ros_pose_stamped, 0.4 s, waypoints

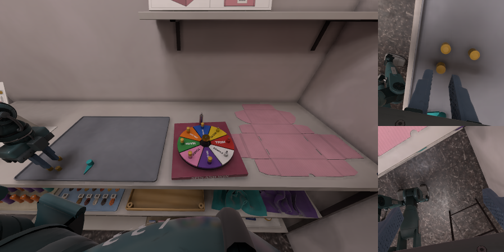R 352 -398 1052, 0 0 -100, 0 -100 0, 110. L 231 578 908, 0 0 -100, 97 25 0, 24. Base. Head 16 40. Camera 111 23 1298, 74 21 -64, 27 -96 0
right_pose: {position: {x: 0.3525, y: -0.3979, z: 1.0519}, orientation: {x: 1.000, y: 0.000, z: 0.000, w: 0.000}}
right_gripper: {position: 0.1100}
left_pose: {position: {x: 0.2312, y: 0.5782, z: 0.9085}, orientation: {x: 0.614, y: 0.789, z: 0.000, w: 0.002}}
left_gripper: {position: 0.0239}
base: {forward: 0.0000, left: 0.0000, turn_left: 0.000}
head: {pan: 0.275, tilt: 0.698}

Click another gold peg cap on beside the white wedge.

right_pose: {position: {x: 0.3526, y: -0.3980, z: 1.0516}, orientation: {x: 1.000, y: 0.000, z: 0.000, w: 0.000}}
left_pose: {position: {x: 0.2309, y: 0.5773, z: 0.8689}, orientation: {x: 0.614, y: 0.790, z: 0.000, w: 0.002}}
base: {forward: -0.0001, left: 0.0001, turn_left: 0.000}
